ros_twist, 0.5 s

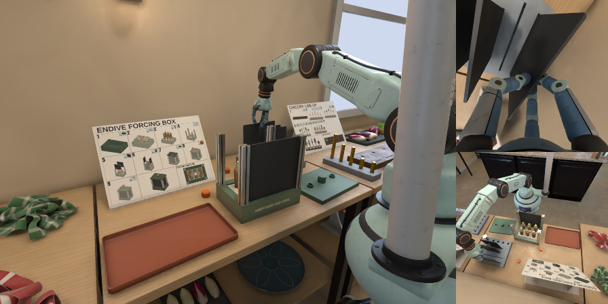R 695 -162 188, 18 -1 -98, 98 -3 18, 0, tips 0 -11 146, 5 3 146, -6 4 146. Base. Camera -180 585 449, 80 -50 -34, -54 -84 0

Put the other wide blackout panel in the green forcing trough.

twist: {linear: {x: -0.031, y: 0.001, z: 0.158}, angular: {x: 0.00, y: -0.03, z: 0.00}}
gripper: {position: 0.020}
thumb: {thumb_x: 0.000, thumb_y: 0.000, thumb_z: 0.000}
index: {index_x: 0.000, index_y: 0.000, index_z: 0.000}
middle: {middle_x: 0.000, middle_y: 0.000, middle_z: 0.000}
cmd_vel: {linear: {x: 0.000, y: 0.000}, angular: {z: 0.000}}
